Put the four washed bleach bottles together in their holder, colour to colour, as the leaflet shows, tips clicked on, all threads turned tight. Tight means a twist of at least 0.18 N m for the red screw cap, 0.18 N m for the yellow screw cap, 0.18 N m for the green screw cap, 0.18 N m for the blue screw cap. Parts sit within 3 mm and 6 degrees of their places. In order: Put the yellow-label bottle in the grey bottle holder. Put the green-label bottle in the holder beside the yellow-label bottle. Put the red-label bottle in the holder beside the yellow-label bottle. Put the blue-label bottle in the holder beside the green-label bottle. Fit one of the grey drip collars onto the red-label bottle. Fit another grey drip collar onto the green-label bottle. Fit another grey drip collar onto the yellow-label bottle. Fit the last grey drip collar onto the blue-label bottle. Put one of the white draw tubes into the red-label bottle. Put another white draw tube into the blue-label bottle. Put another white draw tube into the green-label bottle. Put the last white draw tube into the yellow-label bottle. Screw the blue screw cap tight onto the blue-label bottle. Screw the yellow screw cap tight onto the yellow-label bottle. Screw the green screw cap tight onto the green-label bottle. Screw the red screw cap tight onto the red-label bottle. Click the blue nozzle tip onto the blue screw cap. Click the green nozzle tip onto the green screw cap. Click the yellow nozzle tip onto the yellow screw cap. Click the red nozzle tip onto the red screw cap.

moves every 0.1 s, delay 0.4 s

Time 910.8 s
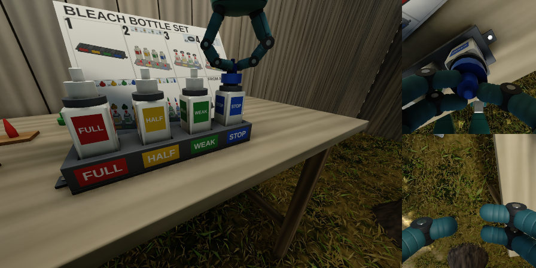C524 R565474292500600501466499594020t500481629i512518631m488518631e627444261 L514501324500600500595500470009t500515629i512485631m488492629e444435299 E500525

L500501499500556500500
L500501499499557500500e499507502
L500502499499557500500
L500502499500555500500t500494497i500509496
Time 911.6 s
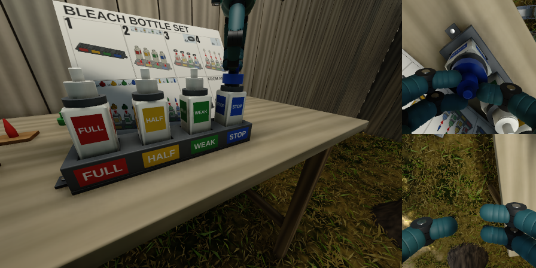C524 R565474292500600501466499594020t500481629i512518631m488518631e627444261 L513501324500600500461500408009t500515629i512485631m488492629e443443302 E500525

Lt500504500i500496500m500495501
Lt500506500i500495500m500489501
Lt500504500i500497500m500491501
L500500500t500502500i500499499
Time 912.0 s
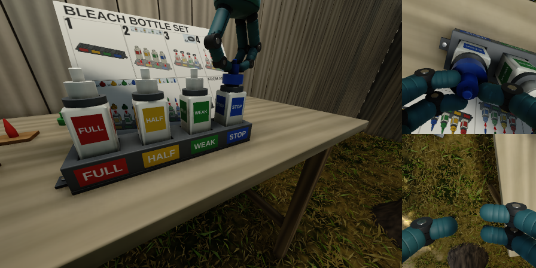C524 R565474292500600500466500594020t500481629i512518631m488518631e627444261 L513501324500600500425500434013t500517629i512483631m488490629e443444302 E500525

L500500500500498500500t500502500i500499499m500496500
L500500499500486500500t500509500i500491499m500490500
L499499499500471500500i500491500m500490500e499491498
L499499500500457500500
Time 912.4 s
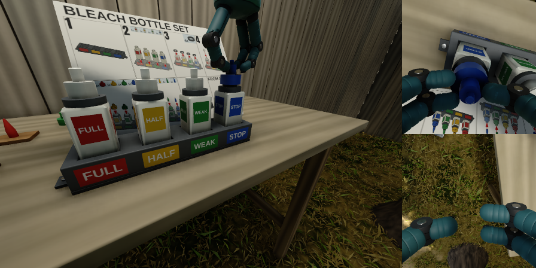C524 R565474292500600501466499594020t500481629i512518631m488518631e627444261 L513501324500600500425500434025t500522629i512479631m488481630e443444302 E500525

L500499501500449500500
L500500501500445500500
L500500501500443501500
L500500500500443501500
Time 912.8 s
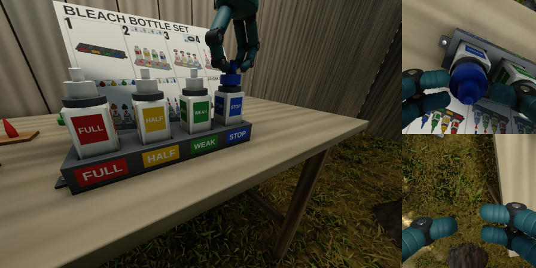C524 R565474292500600501466499594020t500481629i512518631m488518631e627444261 L513501323500600500448500415040t500529629i512472630m488472630e442442301 E500525

L500500500500444500500e502490497
L499500501500443500500
L499500501500443500500
L499499501500443500500e501489496
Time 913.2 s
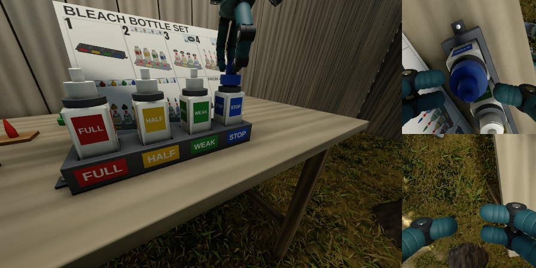C524 R565474292500600500466500594020t500481629i512518631m488518631e627444261 L513501324500600500527500404044t500531629i512471630m488470630e443439301 E500525

L499500500500443500500
L499500500500443500500
L499500500499443500500
L499499501500444500500e503488495
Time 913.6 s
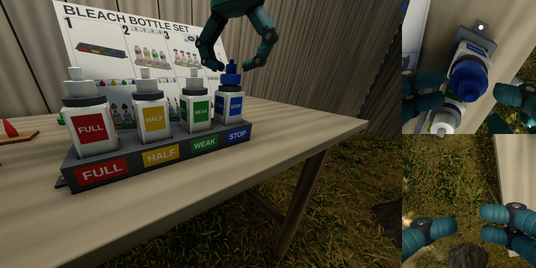C524 R565474292500600500466499594020t500481629i512518631m488518631e627444261 L513501324500600500590500456044t500531629i512470630m488470630e444435299 E500525

L500500500500443500500
L500500499500443500500
L500501499499445500500e505488494
L500502500500453500500
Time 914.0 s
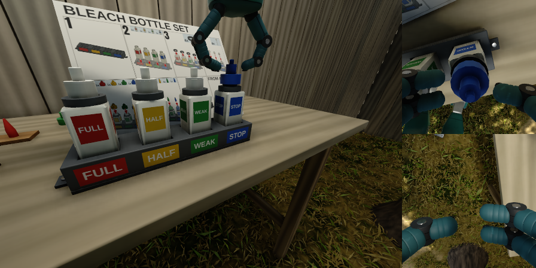C524 R565474292500600500466499594020t500481629i512518631m488518631e627444261 L512501324500600500588500548044t500531629i512470630m488470630e444430297 E500525

L500506500500464500500t500493500i500504500m500504500
L500510499i500505500m500505500
L500511500500499500500m500505500
L500507500t500502500i500505500m500505500
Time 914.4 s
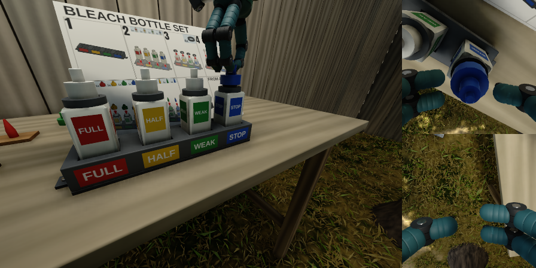C524 R565474292500600500466500594020t500481629i512518631m488518631e627444261 L512501323500600500534500594044t500531629i512470630m488470630e446425295 E500525

Li500500501m500500501
Lt500492496i500508497m500508497
Lt500479489i500516492m500516492
Lt500473483i500522487m500522487
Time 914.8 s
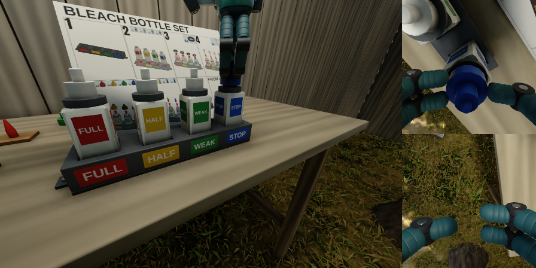C524 R565474292500600500466499594020t500481629i512518631m488518631e627444261 L512505323500600500514500599034t500525629i512475630m488474630e447426295 E500525

L500500500500503500500t500474484m500522488
L500500500500514500500t500472483i500524487m500524488
L499501500500526500500
L499501500500539501500
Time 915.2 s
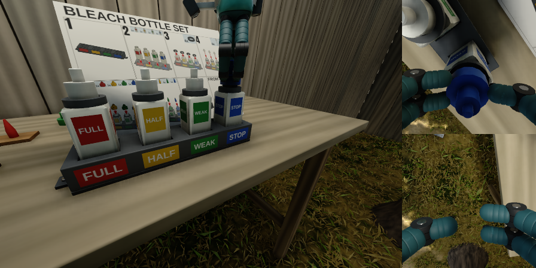C524 R565474292500600500466499594020t500481629i512518631m488518631e627444261 L512505323500600500515500599032t500525628i512477630m488476630e447426295 E500525

L500502500499548501500t500474484i500523488m500523488
L500502500499551500500t500475485i500522489m500522489e498511505
L500502500500552500500t500477486i500521489m500521489
L500502500500553501500t500478487i500520490m500520490
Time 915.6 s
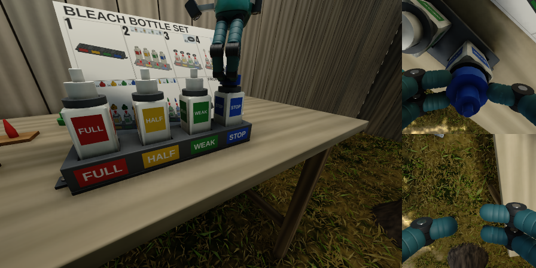C524 R565474292500600501466499594020t500481629i512518631m488518631e627444261 L512505324500600501549499587031t500525629i512477631m488476631e446429297 E500525

L500502500500553501500i500519490m500519490
L500502500500553500500t500479488m500519491
L499502500500553500500i500518491e498508503
L499502500500553500500
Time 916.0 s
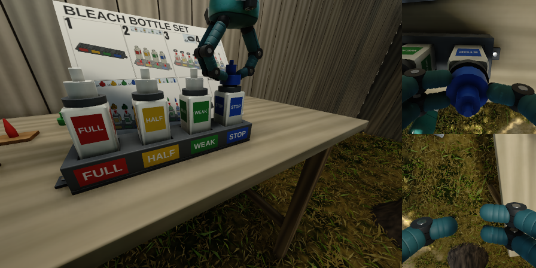C524 R565474292500600501466499594020t500481629i512518631m488518631e627444261 L513505324500600500596500528031t500525629i512477631m488476631e444433299 E500525

L500503500500551501500
L500503500500544501500
L500502500500534500500
L500502500500519500500
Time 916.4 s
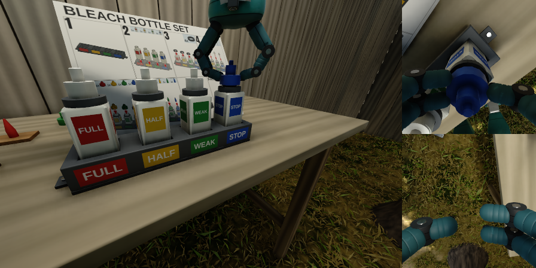C524 R565474292500600501466499594020t500481629i512518631m488518631e627444261 L513505324501600500588499452031t500525629i512477631m488476631e443437300 E500525

L499502500500507500500
hold
hold
L500502500500508500500
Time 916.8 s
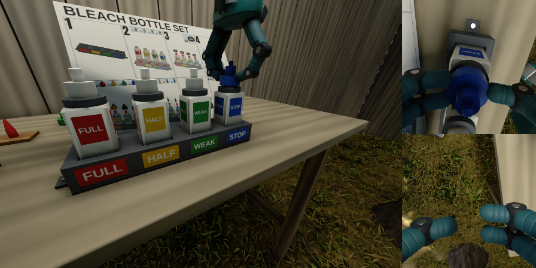C524 R565474292500600500466499594020t500481629i512518631m488518631e627444261 L513505324500600500554500416031t500525629i512477631m488476631e443440301 E500525

L500502500500518500500
L500502500500527500500e500502501
L500502499500533500500
L499502499500536500500
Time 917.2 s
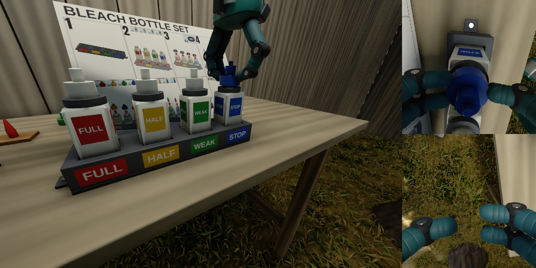C524 R565474292500600501466499594020t500481629i512518631m488518631e627444261 L513505324500600500549500413031t500525629i512477631m488476631e443441301 E500525

L499502500500535500500
L499502500500531500500
L499502500500524500500
L499502500500514500500
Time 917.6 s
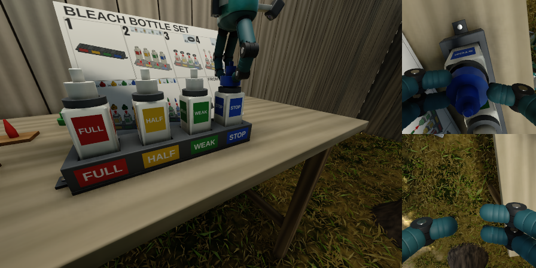C524 R565474292500600501466499594020t500481629i512518631m488518631e627444261 L513506323500600500505500400031t500525629i512477631m488476631e443442302 E500525

hold
hold
Lt500484492i500514493m500514493
Lt500494498i500505498m500505498
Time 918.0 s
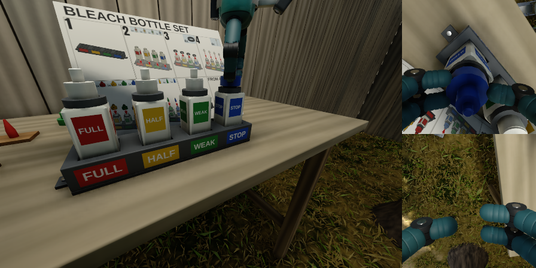C524 R565474291500600501466499594020t500481629i512518631m488518631e627444261 L513506323500600500471500404031t500525629i512476631m488476631e442444302 E500525

Lt500501500i500499500m500499500
L500501500500500500500t500502500i500498500m500498500
L500496500t500504500i500497500m500496500
L499488500t500504500i500496500m500496500
L494475499500496500500t500505500i500495500m500495500
L485467498500491500500t500497501i500503500m500503500e487479494
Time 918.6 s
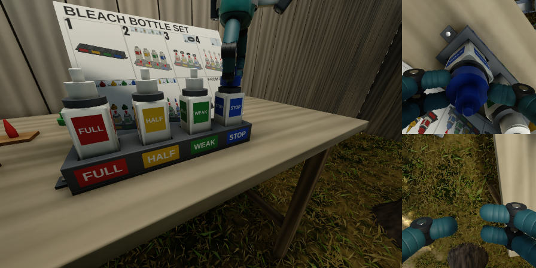C524 R565474291500600500466499594020t500481629i512518631m488518631e627444261 L513506323500600500471500404034t500526629i512475631m488475631e442444302 E500525

L469472495500487500500t500492499i500506498m500506498e470479492
L453483492500484501500t500495501i500504500m500503500
L445492490500484501500t500493498i500505498m500505498
L445495489500485501500t500487494i500511496m500511496
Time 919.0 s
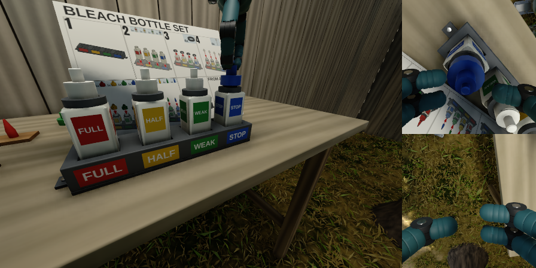C524 R565474291500600501466499594020t500481629i512518631m488518631e627444261 L508495323500600500479500402039t500528629i512473631m488472631e439439300 E500525

L445498488500485501500t500501500i500502500m500502500
L446499487499485501500t500506502i500497502m500498502e452496478
L445500486499485501500e452496473
L445500486500485501500i500496501m500497501e453499470
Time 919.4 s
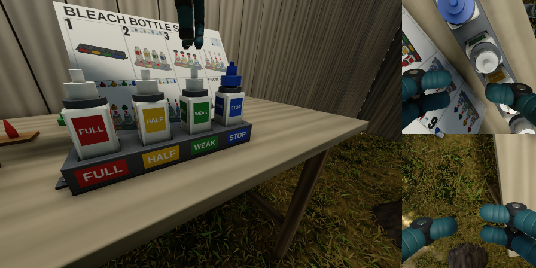C524 R565474291500600500466499594020t500481629i512518631m488518631e627444261 L488492319499600501500501400023t500519627i512479629m488479629e418434295 E500525

L446501486500484501500e455502468
L446503487500484501500e458503465
L445505488500483501500e461505462
L444506490500483501500e464507460
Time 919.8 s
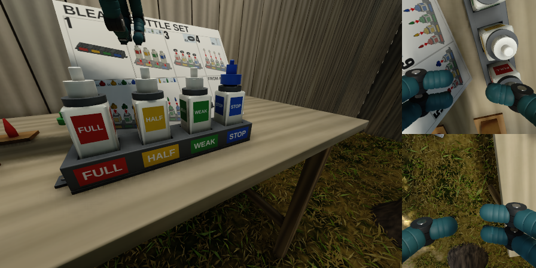C524 R565474292500600501466499594020t500481629i512518631m488518631e627444261 L464491312498600501523501403031t500525629i512477631m488477630e397433284 E500525

L444507494500482501500
L444508498500482501500
L445511503500482501500
L446512508501482501500
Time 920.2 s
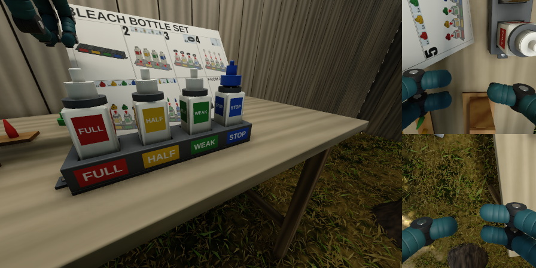C524 R565474292500600500466500594020t500481629i512518631m488518631e627444261 L440493307498600501546502411032t500526629i512476631m488476630e379435267 E500525

L447513511501482501500
L447514514501482502500
L448516517500481502500
L448517518501481501500
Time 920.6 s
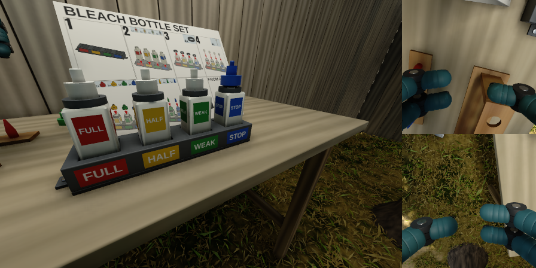C524 R565474291500600501466499594020t500481629i512518631m488518631e627444261 L414498308497600501571503430032t500525629i512476631m488476630e369440252 E500525

L449516518501482501500
L449516517501482501500
L449516516502482501500
L449516516502483501500e502502507
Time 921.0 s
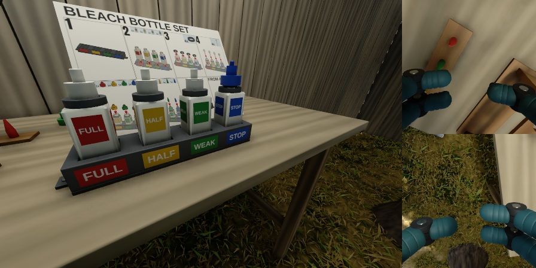C524 R565474291500600501466499594020t500481629i512518631m488518631e627444261 L394504315496600500586504450032t500525629i512476631m488476630e367442247 E500525

L449516516501483502500
L453514515501485502500
L462513511501489501500
L474509508501493501500
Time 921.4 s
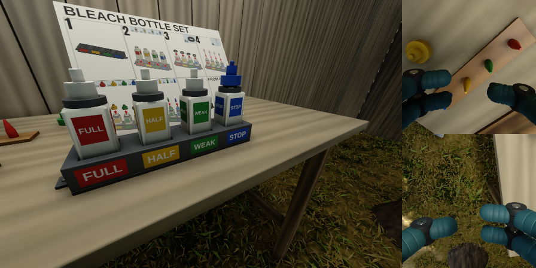C524 R565474292500600501466499594020t500481629i512518631m488518631e627444261 L371511322495600500597504475032t500525629i512476631m488476630e367444249 E500525

L487504504501497501500
hold
hold
hold
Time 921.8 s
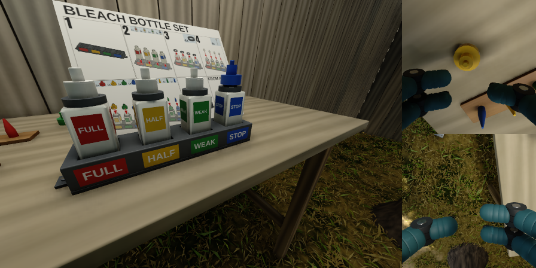C524 R565474292500600501466499594020t500481629i512518631m488518631e627444261 L355516327494600500600506492032t500525629i512476631m488476630e368446255 E500525

hold
hold
hold
L501500501
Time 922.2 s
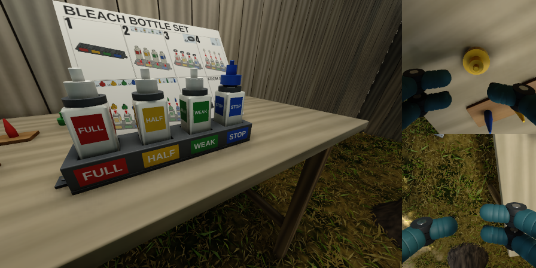C524 R565474292500600500466499594020t500481629i512518631m488518631e627444261 L354517327494600500600506492032t500525629i512476631m488476630e368447255 E500525

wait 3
L502509500t500497500i500501500m500501500
L504520500t500493498i500504498m500504498
L504526500500499499500t500497500i500502500m500501500
L503526501t500495498i500504498m500504498
